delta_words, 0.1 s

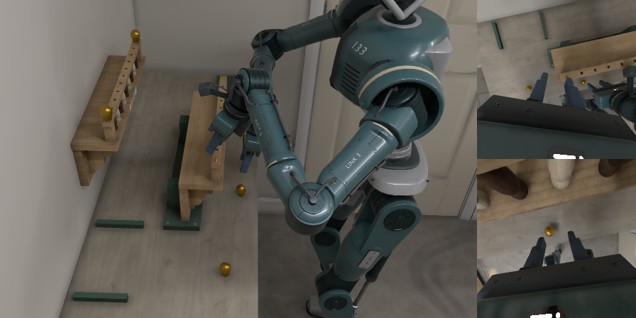R 34 989 1161, -22 98 0, 2 0 100, 44. L -42 793 998, -39 91 13, 44 6 89, 34. Base. Camera 1094, 1 64 77, 100 -2 0

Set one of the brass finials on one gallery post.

R right 1 down 26 near 20 tipright 2 L left 1 up 8 near 31 tipaway 3 ccw 8 tipleft 2 B500500500
